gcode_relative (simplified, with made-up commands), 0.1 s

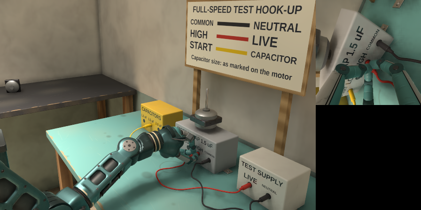R -55 643 891, 2 84 -54, -2 -54 -84, 0, tips 0 0 145, 9 5 150, -10 6 150. Base. Camera 602 93 1341, -80 50 -32, 53 85 0

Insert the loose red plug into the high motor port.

G91 G1 X0.0 Y0.4 Z0.1 A0.0 B0.0 C0.0 S23.4
M100 (thumb) 0.0 3.6 -3.5
M100 (index) 2.1 -1.4 1.0
M100 (middle) -1.7 -1.1 1.4
